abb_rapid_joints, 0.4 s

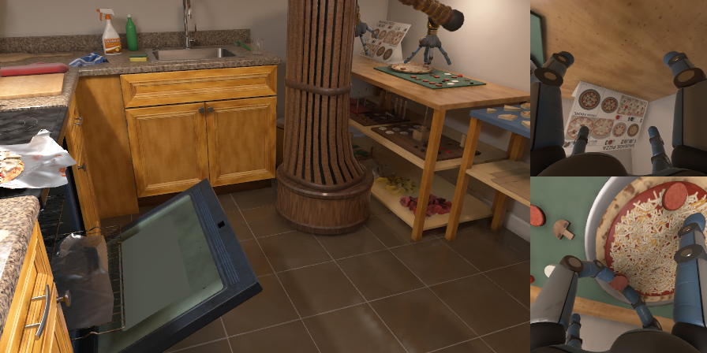R joints 32 65 -83 78 64 -91 5, 770 -160 859, -1 0 -100, 77 64 -1, 28, tips 0 -23 163, 135 0 167, 0 25 163, -136 0 165. L joints 26 11 -24 125 -1 -99 -37, 687 302 946, 58 10 -81, -69 60 -41, 195, tips 0 110 179, 110 0 179, 0 -110 179, -110 0 179. Torso joints 368. Base. Camera -1848 -1466 1353, 61 66 -43, 74 -68 0
T_ROB_R: MoveAbsJ [32.0,64.6,-83.3,77.9,64.2,-91.2,4.8], vmax, fine, tool0;
T_ROB_R: g_MoveTo 28.2;
T_ROB_R: Set_thumb [0.0,-23.3,163.2];
T_ROB_R: Set_index [135.0,0.0,166.7];
T_ROB_R: Set_middle [0.1,24.5,163.4];
T_ROB_R: Set_ring [-136.1,0.2,165.1];
T_ROB_L: MoveAbsJ [25.7,11.0,-23.5,125.1,-0.9,-99.4,-36.7], vmax, fine, tool0;
T_ROB_L: g_MoveTo 195.4;
T_ROB_L: Set_thumb [0.0,109.8,178.8];
T_ROB_L: Set_index [109.7,0.0,178.9];
T_ROB_L: Set_middle [0.0,-109.7,178.8];
T_ROB_L: Set_ring [-109.8,0.0,178.8];
Set_torso [367.8];
Set_base [0.0,0.0,0.0];

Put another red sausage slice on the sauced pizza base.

T_ROB_R: MoveAbsJ [30.5,63.1,-83.8,74.6,62.3,-88.2,3.6], vmax, fine, tool0;
T_ROB_R: g_MoveTo 13.4;
T_ROB_R: Set_thumb [0.0,-22.3,162.2];
T_ROB_R: Set_index [140.0,0.0,162.7];
T_ROB_R: Set_middle [0.1,21.5,162.1];
T_ROB_R: Set_ring [-136.2,0.2,165.0];
T_ROB_L: MoveAbsJ [25.7,11.0,-23.5,125.2,-0.8,-99.3,-36.7], vmax, fine, tool0;
